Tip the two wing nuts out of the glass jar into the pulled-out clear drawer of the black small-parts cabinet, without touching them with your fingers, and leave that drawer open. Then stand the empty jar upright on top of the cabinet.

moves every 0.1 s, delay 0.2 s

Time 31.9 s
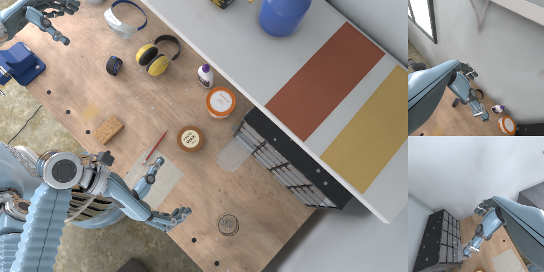C579 R482684254562556556541537417108t516523626i525655627m507655627r489656622l472656603e415657193 L415685357581556482503465406108t516477626i525345627m507345627r489344622l472344603e321669369

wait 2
R500501502502499500500
R501503505504499501500
R503506509507498501500
R503508513510497501500
R503509516512496502500e515516494
R503510519515495503500e518520494
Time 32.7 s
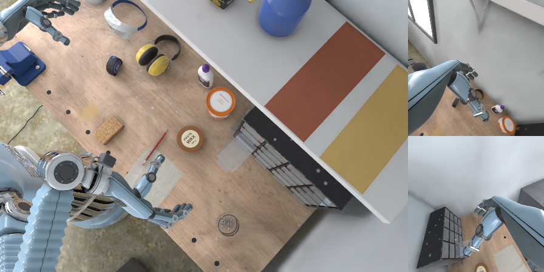C579 R483686258560552561543544421108t516523626i525655627m507655627r489656622l472656603e418660192 L415685357581556482503465406108t516477626i525345627m507345627r489344622l472344603e321669369

R503511522518495504500e519523493
R501510525521495505500e520527493
R500509528524495506500e521531494
R499508529526495508500e522535494
R498506530528495509500
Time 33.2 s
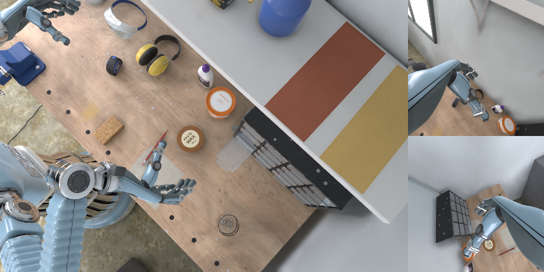C579 R483690271550531580544570445108t516523626i525655627m507655627r489656622l472656603e428673188 L415685357581556482503465406108t516477626i525345627m507345627r489344622l472344603e321669369

R496502530531496510500e522544497
R495499529533496513500
R494497528535497516500
R493498530540498524500e516556503
R492504532546499537500e512560504
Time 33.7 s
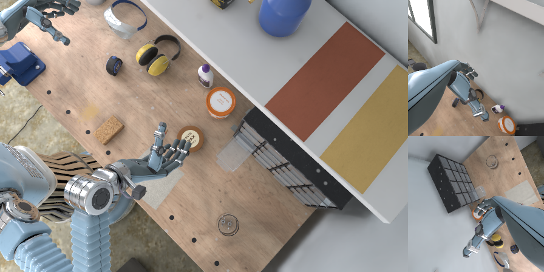C579 R482690287542490590529596498108t516523626i525655627m507655627r489656622l472656603e439697187 L415685357581556482503465406108t516477626i525345627m507345627r489344622l472344603e321669369

R492510531549501550500e505561504
R495510525548501559500e499558504
R500508516547501564500e493555503
R510507506546501567500e488553501
R521509495546501569500e483551501
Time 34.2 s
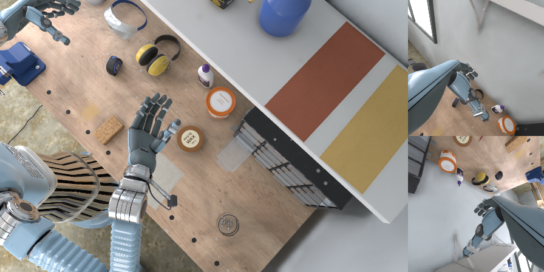C579 R480691302569467564457552573108t516523626i525655627m506655627r489656622l472656603e441728189 L415685357581556482503465406108t516477626i525345627m507345627r489344622l472344603e321669369

R532513483546502570500e478550501
R541521472548502569500
R547533462550503567500 L499500500
R550548453550506564500e467543502
R549564446551509561500e464538502
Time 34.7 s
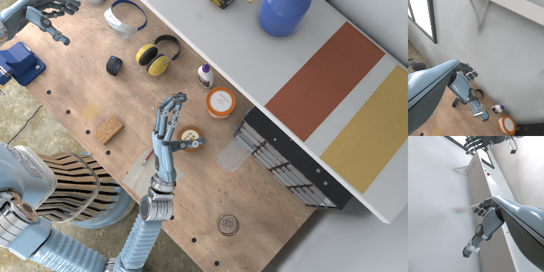C579 R496702293579523556480422560108t516523626i525655627m506655627r489656622l472656603e429755190 L415685357581556482503465406108t516477626i525345627m507345627r489344622l472344603e321669369

R542579440552512556500e462535503
R531590437550516551500e461531504
R518595437546520545500e462526505
R505592441539524537500e467521506
R494580448529526529500e473517507
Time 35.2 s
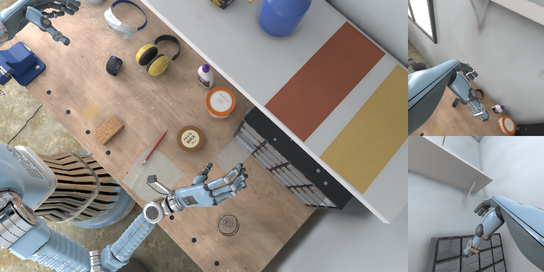C579 R518747259559531575576448461108t516523626i525655627m506655627r489656622l472656603e408773192 L415685357581556482503465406108t516477626i525345627m507345627r489344622l472344603e321669369

R488564456519526522500e480513508
R484547462511524516500e486509509
R483532468505522511500e491507508
R484521473501519508500e495506508
R484517478499517507500e497506508
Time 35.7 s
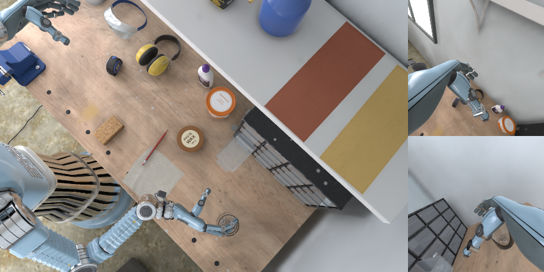C579 R513777236576531557561495421108t516523626i525655627m506655627r489656622l473656603e397780196 L415685358581556482503465406108t516477626i525345627m507345627r489344622l472344603e321669369

R486515482499514506500l495499502e497505508
R488510485500512505500e498504507
R488508488500510504500l496499501e499503505
R490507492500507504500e499502504
R494506495500505503500i497497502l500502498e500501503
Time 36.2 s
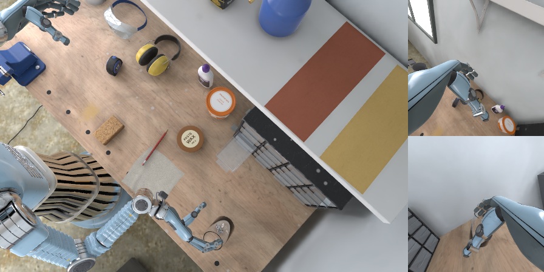C579 R504784224586540531534499406108t516523626i527658626m506655627r489656622l472654605e395783200 L415685357581556482503465406108t516477626i525345627m507345627r489344622l472344603e321669369

R498503497500503502500i498497501l501502498
R499500499l501503497
hold
hold
Ri501501500
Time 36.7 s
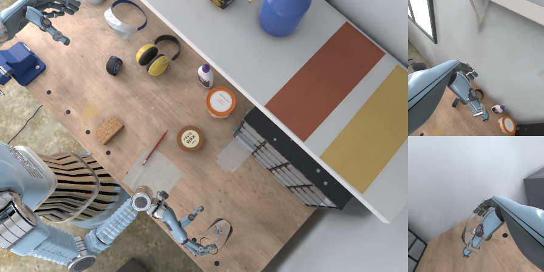C579 R502786222587542526529500404108t516523626i524654628m506655627r489656622l473653606e395783201 L415685358581556482503465406108t516477626i525345627m507345627r489344622l472344603e321669369

hold
hold
hold
hold
R500499499
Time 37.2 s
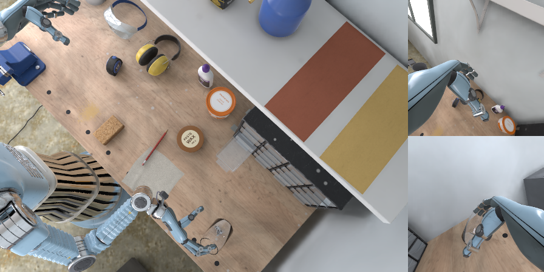C579 R502786222587543527529500404108t516523626i525655628m506655627r489656622l473653606e395783201 L415685358581556482503465406108t516477626i525345627m507345627r489344622l472344603e321669369

hold
hold
R499500500
hold
R500499501
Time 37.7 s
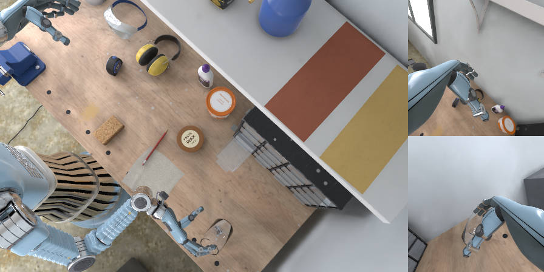C579 R502786222587542526529500404108t516523626i525655628m506655627r489656622l473653606e395783201 L415685357581556482503465406108t516477626i525345627m507345627r489344622l472344603e321669369

R503499503498500502500
R505498505495500505500
R507497508492500507500
R509496510491500508500
R509497510491500509500
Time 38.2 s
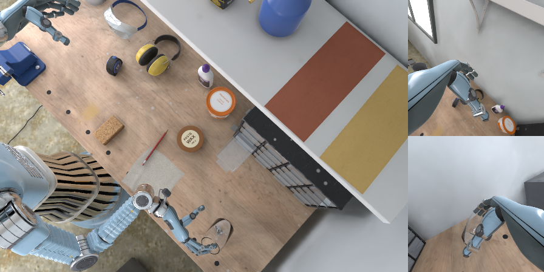C579 R504785224584550523529495405108t516523626i525655628m506655627r489656622l473653606e399783203 L415685357581556482503465406108t516477626i525345627m507345627r489344622l472344603e321669369

R509498510491500509500
R509499510491500508500e521494509
R510499510491500508500
R509499510491499509500
R509500511491499509500
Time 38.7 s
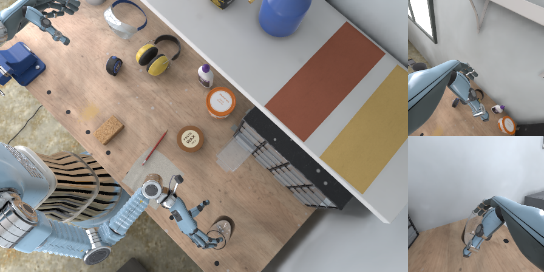C579 R510785229573567512531482407108t516523626i525655628m506655627r489656622l473653606e410780209 L415685357581556482503465406108t516477626i525345627m507345627r489344622l472344603e321669369

R509501511491500508500
R510501511491500508500
R511501511493500507500
R511500512495500505500
R510498512497500503500
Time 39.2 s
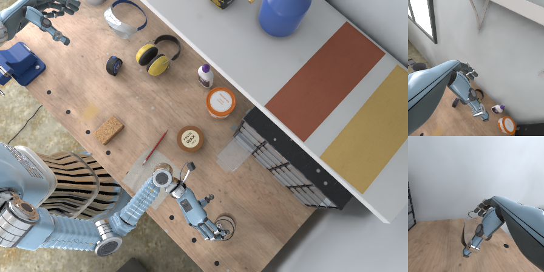C579 R515787235562578500535472410108t516523626i525655628m506655627r489656622l473653606e419777217 L415685358581556482503465406108t516477626i525345627m507345627r489344622l472344603e321669369

R510497511
R509498510
R507498508
R504496505
R502492501
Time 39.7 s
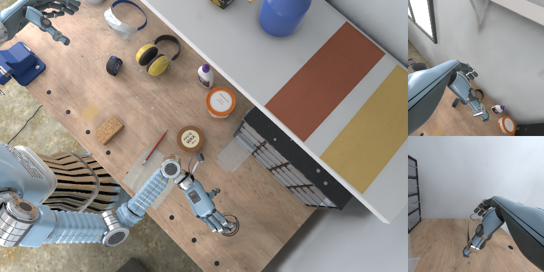C579 R519786240561579499535471411108t516523626i525655628m506655627r489656622l473653606e424775224 L415685357581556482503465406108t516477626i525345627m507345627r489344622l472344603e321669369

R500487495501500499500e504496493
R498485489504500496500
R496488484509500492500
R494491481513500489500
R491495480513500487500
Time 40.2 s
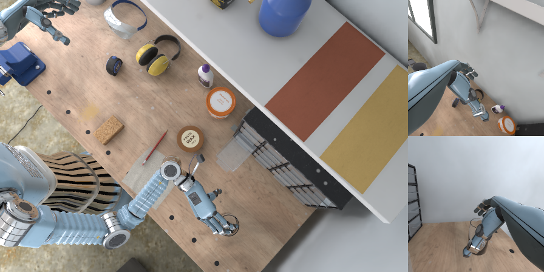C579 R520779237566575504534476409108t516523626i525655628m506655627r489656622l473653606e424775219 L415685358581556482503465406108t516477626i525345627m507345627r489344622l472344603e321669369

R490498480513500487500
R490501481513500487500
R489503482513501487500e476507482
R488505483513501488500
R489506485511500490500
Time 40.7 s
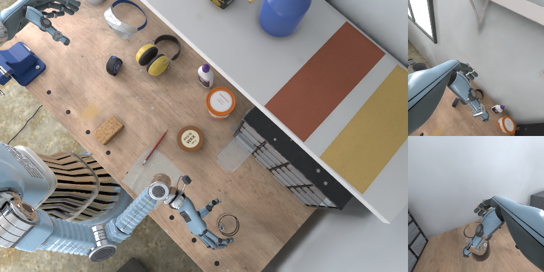C579 R515778227582554521530492405108t516523626i525655628m506655627r489656622l473653606e411780208 L415685357581556482503465406108t516477626i525345627m507345627r489344622l472344603e321669369

R491506488506500494500
R494504492503500497500
R497502497
hold
hold
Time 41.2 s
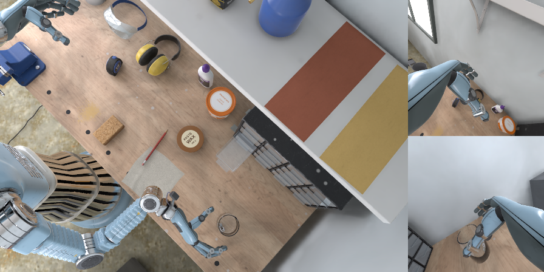C579 R511780222587542527530500405108t516523626i525655628m506655627r489656622l473653606e403782204 L415685357581556482503465406108t516477626i525345627m507345627r489344622l472344603e321669369

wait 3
R500500500
hold
R500500501
hold
hold
R500505500
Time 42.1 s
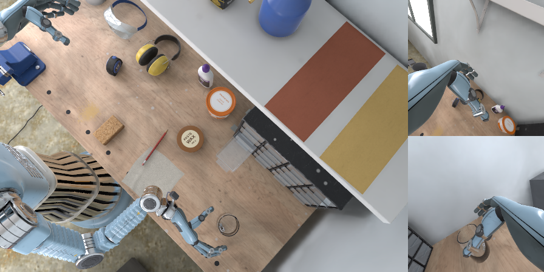C579 R511780222587542527530500404108t516523626i525655628m506655627r489656622l473653605e403782204 L415685357581556482503465406108t516477626i525345627m507345627r489344622l472344603e321669369

R501511500
R503520501
R506528502500501500500e500502505
R511528504e505501508
R515524505e509500510
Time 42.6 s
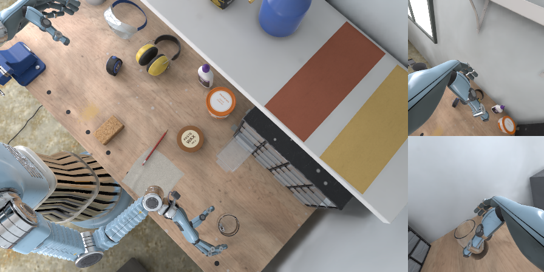C579 R514790223587542526529500404108t516523626i525655628m506655627r489656622l473653605e402783206 L415685357581556482503465406108t516477626i525345627m507345627r489344622l472344603e321669369

R515519505
R513513504
R510509503
R508506502
hold
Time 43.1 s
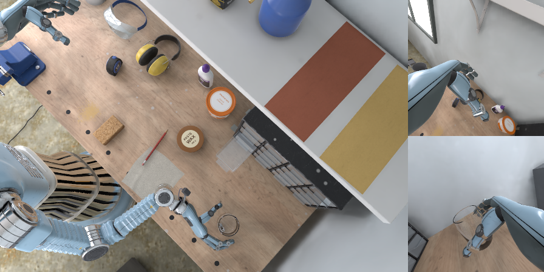C579 R521798225587542526529500404108t516523626i525655628m506655627r489656622l473653605e407782211 L415685358581556482503465406108t516477626i525345627m507345627r489344622l472344603e321669369

R501500501
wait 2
Rt500505500i500495500m500495500r500495500l499497501
Rl499495501
Rt500505500i500496500m500495500r500495500
Rt500504502i500496500m500495500r500495500
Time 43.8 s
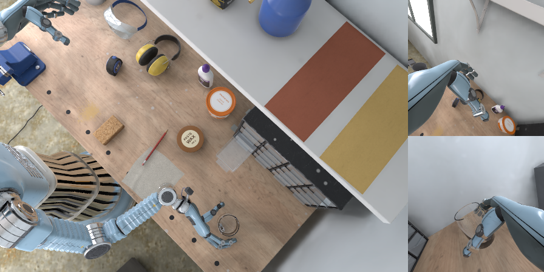C579 R522799225587542526529500404108t516526627i525652628m506652627r489653622l473650608e408782212 L415685357581556482503465406108t516477626i525345627m507345627r489344622l472344603e321669369

Rt500504502i500496500m500495500r500495500l500497498
Rt500505500i500496500m500495500r500495500l500496499
Rt500506499i500495500m500495500r500495500l500496500
Ri500495500m500495500r500495500l500495500
Ri500495500m500495500r500495500l500495500
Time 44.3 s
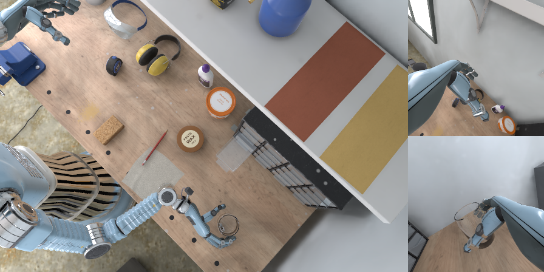C579 R522799225587542526529500404094t516534627i525645628m506644627r489644622l473643606e408782212 L415685357581556482503465406108t516477626i525345627m507345627r489344622l472344603e321669369

Ri500495500m500495500r500495500l500495500
Rt500503499i500495500m500495500r500495500l499495500
Rt500499499i500495500m500501500r500495500l499495500
Rt500503501i500497501m500498501l500501500
Rt500514502i499490501m500494500r500497501
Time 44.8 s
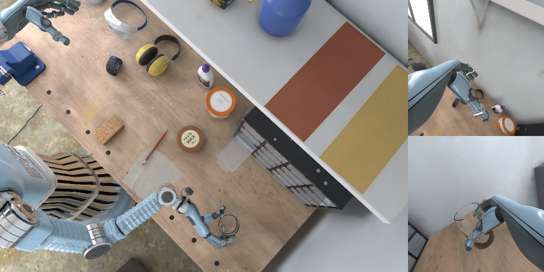C579 R522799225587542526529500404087t516535627i525638627m506638627r489637622l473635606e408782212 L415685357581556482503465406108t516477626i525345627m507345627r489344622l472344603e321669369

Rt500526502i499483501m500489500r500495501l500502500
Rt501527502i499480501m500489500r500494501
R500499500t501527500i499477500m500486499l500497500
R500495500t501525500
R500488500i499476500m500485499
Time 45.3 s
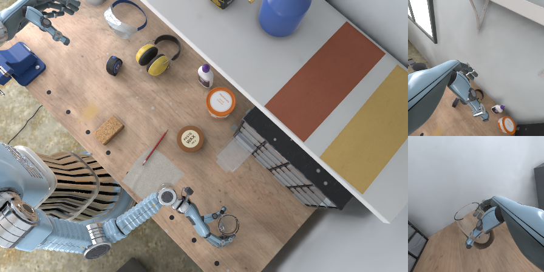C579 R522799225587542526529500404079t516542629i525637628m506638627r489636622l473636606e408782212 L415685358581556482503465406108t516477626i525345627m507345627r489344622l472344603e321669369

R500476501498499500500
R499466503495498501500e507495492
R499464506490497504500e511492492
R500466509486496506500e513491494
R500469512484496506500e515491497
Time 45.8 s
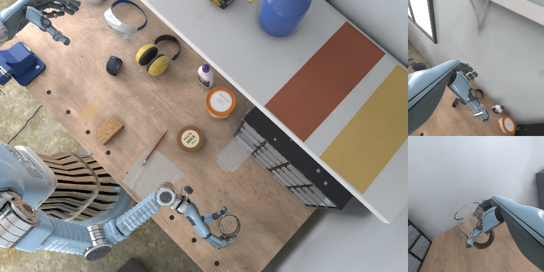C579 R521786227585547525531493405079t516542629i525637628m506638627r489636623l473634606e411780209 L415685357581556482503465406108t516477626i525345627m507345627r489344622l472344603e321669369

R500471514483496506500
R500472516483496505500
R499474519483496505500
R499476522483496505500
R500479524483496505500
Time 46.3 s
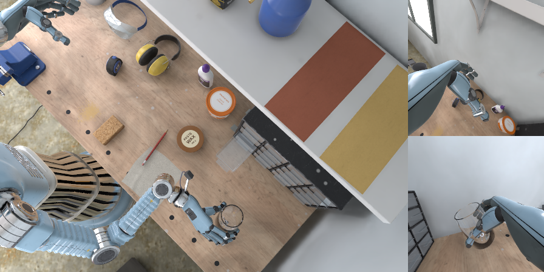C579 R521771234577563513540468414079t516542629i525637628m506638627r489636623l473634606e419776210 L415685357581556482503465406108t516477626i525345627m507345627r489344622l472344603e321669369

R501483527483496505500e518490509
R501485529483496504500e518490511
R501488530483496504500e515491513
R502492530483496504500
R502495531483496504500
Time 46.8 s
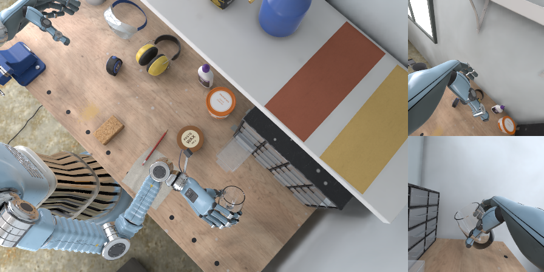C579 R521763247571570498549448430079t516542629i525637628m506638627r489636623l473634606e428770216 L415685357581556482503465406108t516477626i525345627m507345627r489344622l472344603e321669369

R502498532483496504500
R503500532484496503500
R504501530486496502500
R503502523491497502500
R501501514496499501500
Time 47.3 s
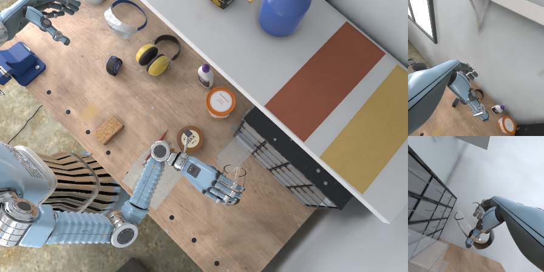C579 R523762263567571479557433453079t516542629i525637628m506638627r489636623l473634606e434768226 L415685358581556482503465406108t516477626i525345627m507345627r489344622l472344603e321669369

R500500506
R500500502500499500500
hold
hold
R499499500498500500500
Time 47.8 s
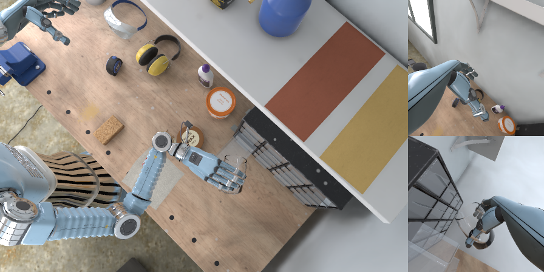C579 R524763269567571476558430458079t516542629i525637628m506638627r489636623l473634606e434767229 L415685357581556482503465406108t516477626i525345627m507345627r489344622l472344603e321669369

R499498501495500501500
R500499502490500502500
R500500503486500502500t499524500m500485500
R500501505484500502500e506494500
R500502506483500503500
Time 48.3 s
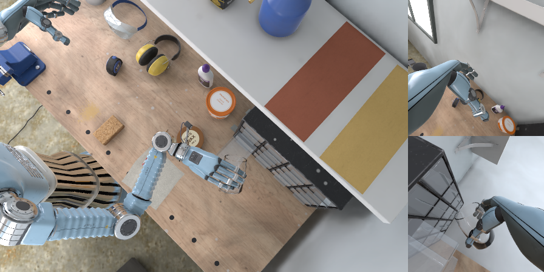C579 R524763269565569468560428466079t516542629i525637628m506638627r489636623l473634606e435766229 L415685358581556482503465406108t516477626i525345627m507345627r489344622l472344603e321669369

R500502506482500503500
R500502506482500503500
R501502506483500503500
R501501506484500503500
R500500506485500502500
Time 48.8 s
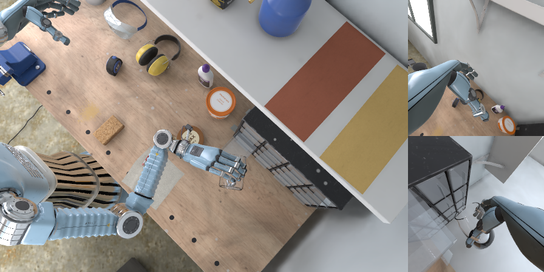C579 R524764271561556444564424494079t516542629i525637628m506638628r489636623l473634606e438764231 L415685358581556482503465406108t516477626i525345627m507345627r489344622l472344603e321669369

R500500506487499502500
R500499505490499502500
R500499504491500502500
R500499504492500501500
R500498504492500501500
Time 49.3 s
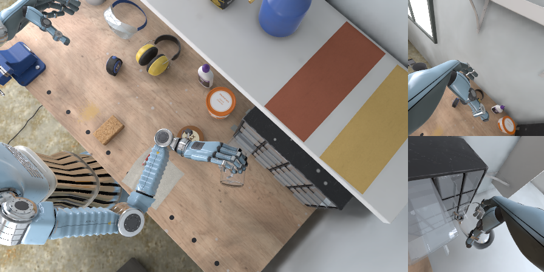C579 R524764274560545434567426510079t516542629i525637628m506638628r489636623l473634606e439763231 L415685358581556482503465406108t516477626i525345627m507345627r489344622l472344603e321669369

R500497504492500501500
R500498504492500501500
R500498504492500502500
R500498504492500502500
R500497504492500501500
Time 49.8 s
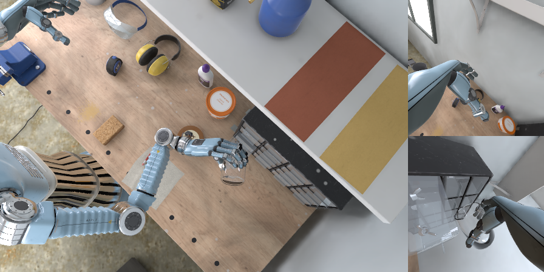C579 R524763276559535427568430522079t516542629i525637628m506638628r489636623l473634606e440762232 L415685358581556482503465406108t516477626i525345627m507345627r489344622l472344603e321669369

R500498504493500501500
R500498503494500501500
R500499502495500501500
R500499501497500500500
hold
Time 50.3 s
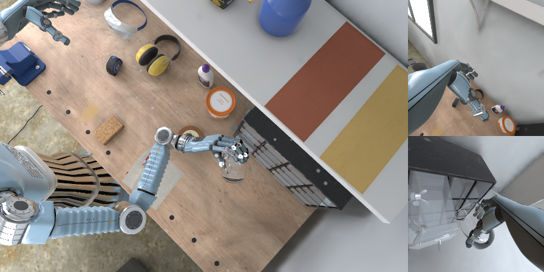C579 R525762278558526423570436531079t516542629i525637628m506638628r489636623l473634606e440761232 L415685358581556482503465406108t516477626i525345627m507345627r489344622l472344603e321669369

hold
R499494499501500500500t501523500
R498487498503500500500
R498480497508499499500e505493495
R497476497514499498500
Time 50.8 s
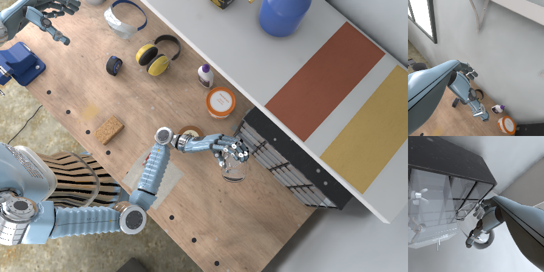C579 R525759277558527423570436531079t516542629i525637628m506638628r489636623l473634606e441760232 L415685358581556482503465406108t516477626i525345627m507345627r489344622l472344603e321669369

R498474497517499497500
R498474498518499497500
R498475498518499497500
R499475498518499497500
R500475498518499497500
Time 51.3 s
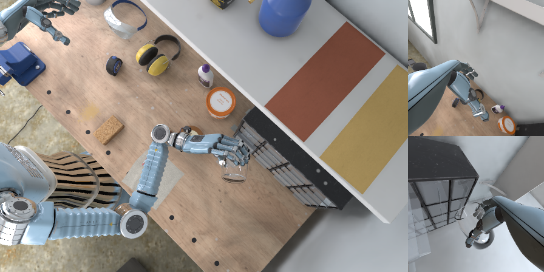C579 R524748277561544434567427513078t516542629i525637628m506638628r489636623l473634606e443758231 L415685358581556482503465406108t516477626i525345627m507345627r489344622l472344603e321669369

R500476499518499497500
R500476500518499498500
R501476500518499498500e505493507
R503476501518499497500
R504476502517499497500
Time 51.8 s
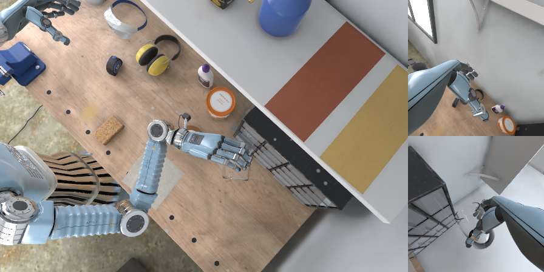C579 R524736277564562455564424487078t516542629i525637628m506638628r489636623l473634606e444755234 L415685358581556482503465406108t516477626i525345627m507345627r489344622l472344603e321669369

R505478503517499498500
R506479505518499498500
R508481506518499497500
R509482507518499497500
R510484508518499498500
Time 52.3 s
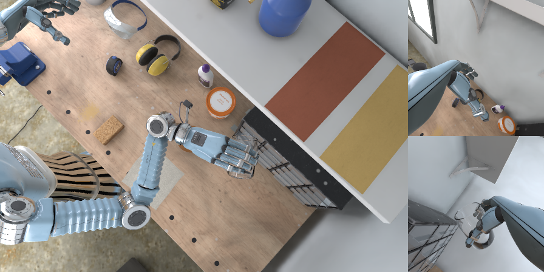C579 R528724280567571479561430463078t516542629i525637628m506638628r489636623l473634606e446752242 L415685358581556482503465406108t516477626i525345627m507345627r489344622l472344603e321669369

R511486509518499498500
R512488510518499498500
R513489511518499498500
R514491512518498498500
R514492511518499498500i499475501
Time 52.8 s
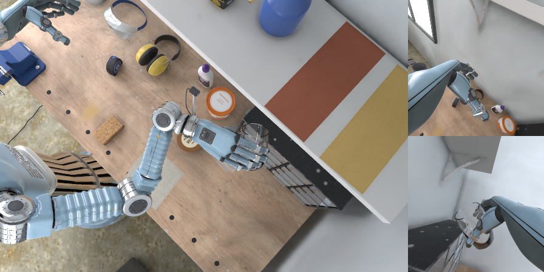C579 R535717286570571506560445442078t516542629i525637628m506638628r489636623l473634606e447747252 L415685358581556482503465406108t516477626i525345627m507345627r489344622l472344603e321669369

R514494511518499498500e502489513
R514495512518499498500
R514497512518499498500
R514498513518499498500
R515500513518499499500
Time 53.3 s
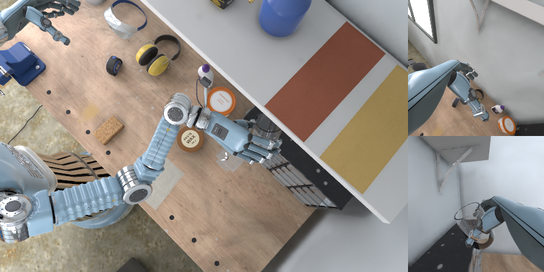C579 R543714294572563531560467427078t516542629i525637628m506638628r489636623l473634606e447741260 L415685358581556482503465406108t516477626i525345627m507345627r489344622l472344603e321669369

R515502513518498499500
R517507515518498499500
R518511516515499499500
R515515514509500499500
R511517511
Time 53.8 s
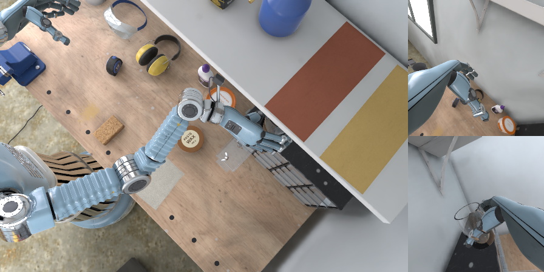C579 R552715303571547552562492422078t516543629i525637628m506638628r489636623l473634606e447735268 L415685357581556482503465406108t516477626i525345627m507345627r489344622l472344603e321669369

R506515506
R503511502
R501508500
R499505500
hold
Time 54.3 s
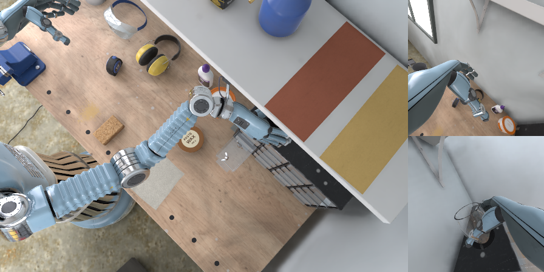C579 R557724307572544554562496421078t516543629i525637628m506638628r489636623l473634606e446734270 L415685358581556482503465406108t516477626i525345627m507345627r489344622l472344603e321669369

hold
hold
R500501500t500511500i499487501m500492500r500497500
Rt499500500i500499500m500499500r500500501
Rt500499501i500502500m500502500r500502500l500502500
Rt500497500i500504500m500504500r500504500l500505500
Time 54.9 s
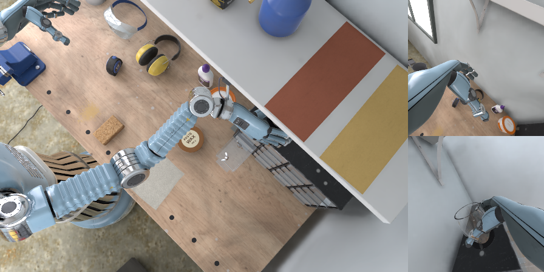C579 R557724307572544554562496421080t517541629i525638628m506638628r489636623l473634606e446735270 L415685357581556482503465406108t516477626i525345627m507345627r489344622l472344603e321669369

Rt500489499i500514500m500513500r500517499l500513500
Rt500482496i500517499m500517499r500515499l500517498
Rt500486497i500511499m500511499r500511499l500513498
Ri500503499r500505500l500504499
Rt500498500i500499500
